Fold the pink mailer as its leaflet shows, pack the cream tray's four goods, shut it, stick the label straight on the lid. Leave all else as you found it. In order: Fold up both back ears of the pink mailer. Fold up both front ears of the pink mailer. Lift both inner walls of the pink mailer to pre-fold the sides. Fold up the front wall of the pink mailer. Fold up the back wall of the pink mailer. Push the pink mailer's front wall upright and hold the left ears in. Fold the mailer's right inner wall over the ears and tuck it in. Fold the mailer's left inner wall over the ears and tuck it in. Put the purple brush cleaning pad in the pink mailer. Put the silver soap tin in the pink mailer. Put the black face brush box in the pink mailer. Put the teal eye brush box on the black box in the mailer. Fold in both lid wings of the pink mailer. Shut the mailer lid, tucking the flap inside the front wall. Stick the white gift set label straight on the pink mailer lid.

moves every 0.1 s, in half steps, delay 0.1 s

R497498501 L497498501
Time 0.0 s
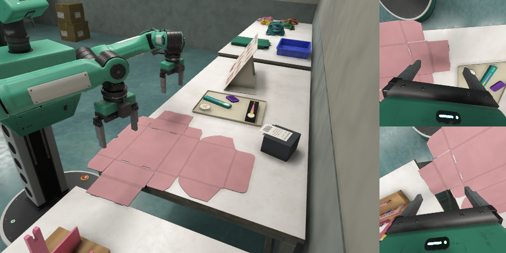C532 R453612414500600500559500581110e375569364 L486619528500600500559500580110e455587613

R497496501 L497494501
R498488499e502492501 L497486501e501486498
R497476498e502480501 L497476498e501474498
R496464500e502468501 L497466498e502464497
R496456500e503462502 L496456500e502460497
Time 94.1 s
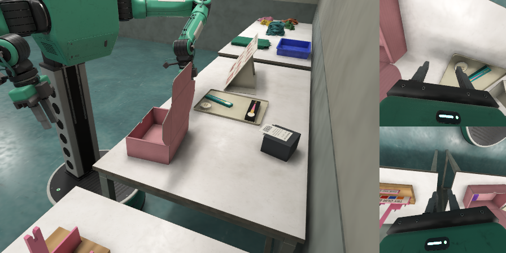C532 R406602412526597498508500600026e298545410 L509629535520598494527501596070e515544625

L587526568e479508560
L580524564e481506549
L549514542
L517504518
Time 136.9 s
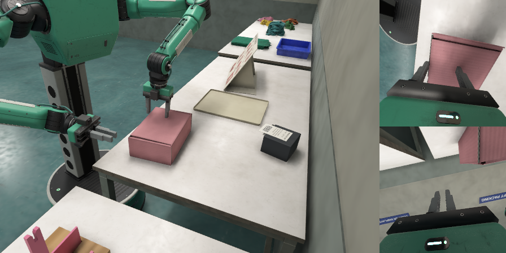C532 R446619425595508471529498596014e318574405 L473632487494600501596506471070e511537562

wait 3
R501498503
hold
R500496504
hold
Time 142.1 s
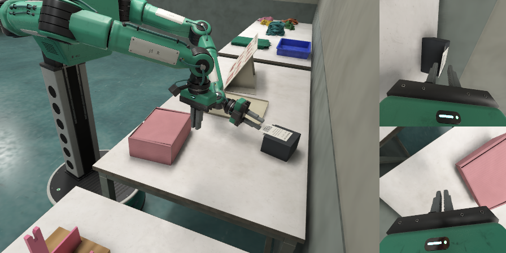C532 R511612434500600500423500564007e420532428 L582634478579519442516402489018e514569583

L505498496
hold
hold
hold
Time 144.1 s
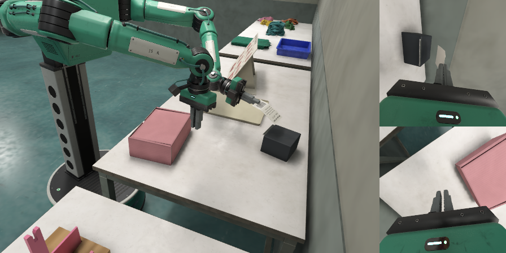C532 R511612434500600500423500564007e420532428 L574611484579517441514402489000e518555596

hold
hold
hold
B498498502
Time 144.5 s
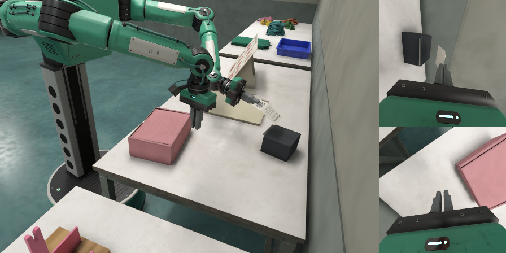C532 R511612434500600500423500564007e420532428 L574611483579518441514402489000e518555596

B494491508
L496496502 B488481518
B481470528
B475461536
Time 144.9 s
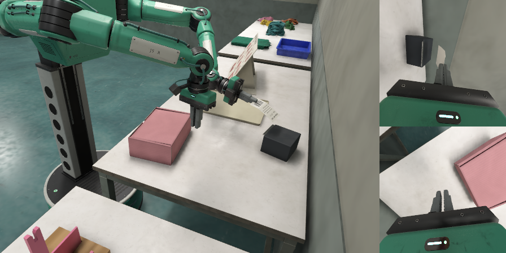C532 R510613437500600500421500561007e419532427 L572612489581518444515402490000e513555598

B471454543
B468448548
B466444552
B465443553
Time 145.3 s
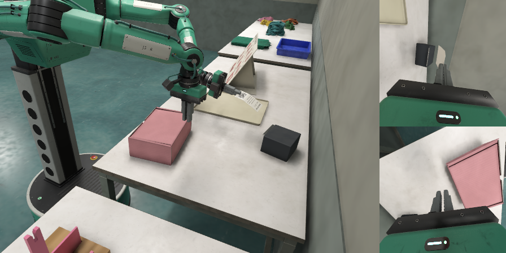C532 R502612446500600500414500551007e414532425 L557611505587517454515402492000e488554606

B465443553
B466445551
B468449548
B472455542
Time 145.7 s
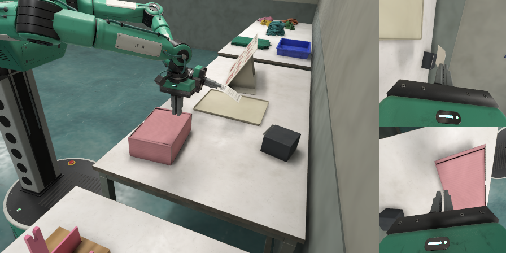C532 R493612456500600500407500537007e409532422 L538611522593517468516402494000e454555612

B477464534
B483472526
B489483517
B495492508
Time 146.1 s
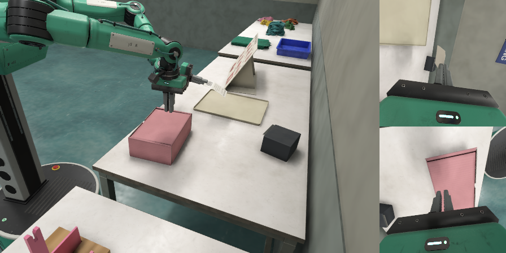C532 R486612460500600500404500528007e406532419 L525611531596517477517402496000e431555612

hold
hold
hold
hold
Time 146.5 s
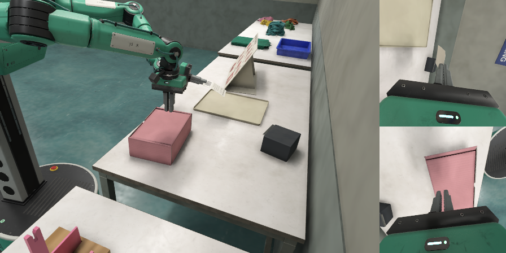C532 R487612461500600500404500528007e406532419 L525612532596518478517402496000e428555612

hold
hold
hold
hold
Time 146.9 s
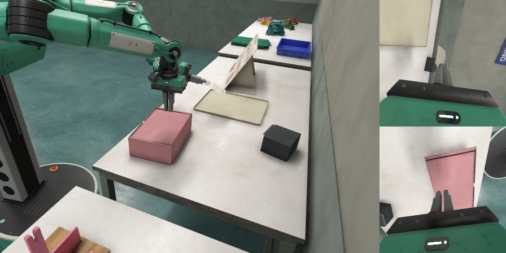C532 R486612461500600500404500528007e406532419 L524611532596517478517402496000e428555612

R523502519500502500500 L467498463
R545504537500504500500 L438500426500502500500e512508465
R535504534 L423502405500504500500e516510451
R513502513 L423502407e516510448
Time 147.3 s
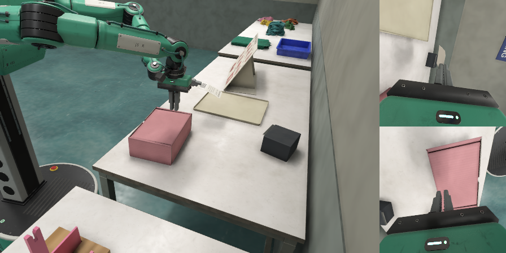C532 R492613466500600500404500529007e408535426 L516612523596518477517402496000e428555610

L422500406500504500500e515512446
L421498404e515516438
L423500407e513520433
L425502409500502500500e511520434
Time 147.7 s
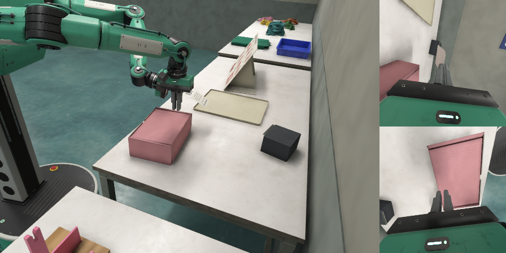C532 R493613466500600500404500529007e409537429 L501612503595518475517402495000e432557599

L425502409500504500500e508522430
L425500409e506522426
L422502409498504499500e503524419
L424508415e499526422
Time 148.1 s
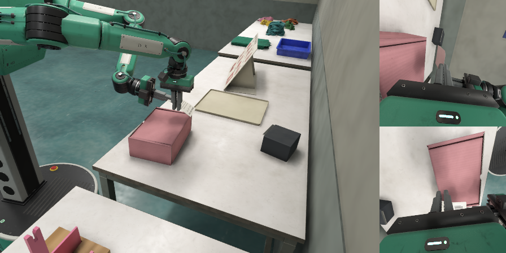C532 R493613466500600500404500529007e409537429 L485613485595518473517402495000e433561585

L434530440
L441554466500502500500
L456570491
L467566503e488542485
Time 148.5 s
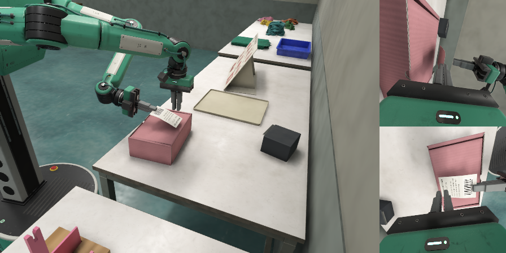C532 R493613466500600500404500529007e409537429 L472621473594518471517402495000e432569572

L482542506
hold
hold
hold
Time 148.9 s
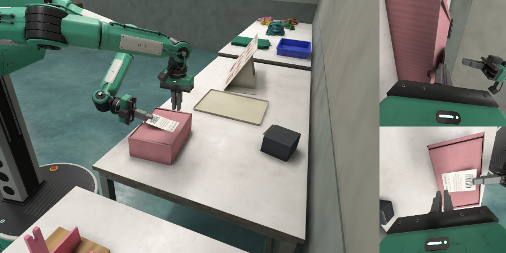C532 R493613466500600500404500529007e409537429 L469629474594517471517402495000e431574570

hold
hold
L499500502
R494496501
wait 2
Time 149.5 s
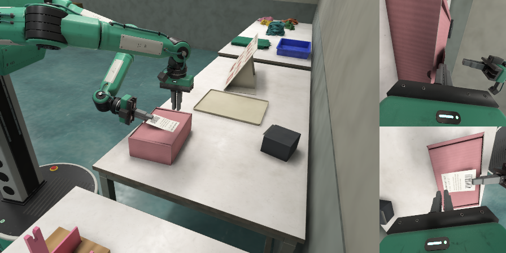C532 R493613466500600500404500529007e409537429 L470629474594518471517402495000e431574570

L499498502
hold
R494518501 L498498499500498500500
R488554504499500497500 L498498496500496500500
R482580506e502542501 L498498496500494500500
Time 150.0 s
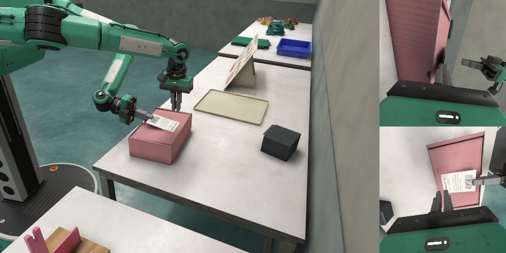C532 R493616467500600500404500529007e409537429 L470629474594518472517402495000e431575570

R483582504499500497500e501542503
R488568504499500497500e500538507
R492550502e503534511
R496528502
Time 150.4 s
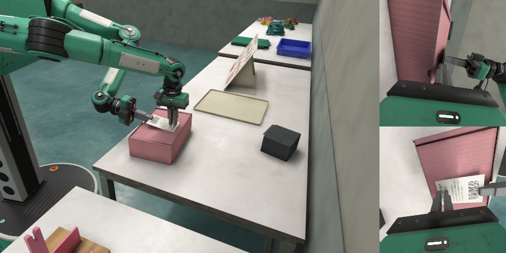C532 R490632467502600499404502529007e409544428 L470629474595518474517402496000e430575569

hold
R497506501
hold
hold
